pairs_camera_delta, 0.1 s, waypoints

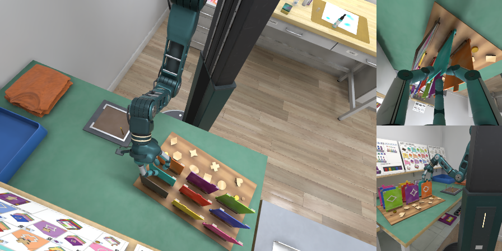R -107 151 697, 26 63 73, 52 -73 44, 25, tips 0 -21 153, 18 11 152, -18 10 153. Base. Camera 863, 15 -43 -89

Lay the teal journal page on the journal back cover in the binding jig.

position x=-3 y=+7 z=+10 rotation rx=+0.2 ry=+0.4 rz=+0.5 grip=-9 thumb thumb_x=+0 thumb_y=+6 thumb_z=+0 index index_x=-3 index_y=-2 index_z=+0 middle middle_x=+4 middle_y=-3 middle_z=+0 | base forward=+1 left=+0 turn_left=+0.0
